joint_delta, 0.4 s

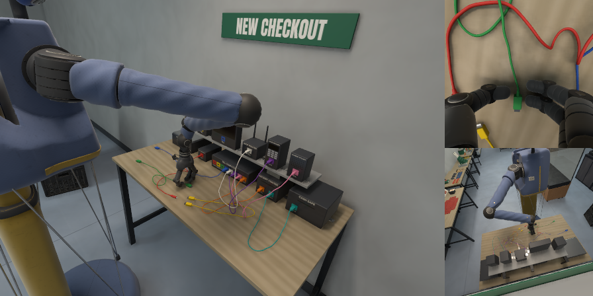R joints 80 42 -115 118 -65 -22 156, 556 -201 11, 1 -1 -100, 99 14 0, 25, tips 0 -26 159, 15 22 160, -15 22 160. Torso joints 834. Base. Camera -145 -1050 787, 68 58 -45, 67 -74 6

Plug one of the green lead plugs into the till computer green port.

R491500500492509493490491t500504500i500498500m500498500 B500500500
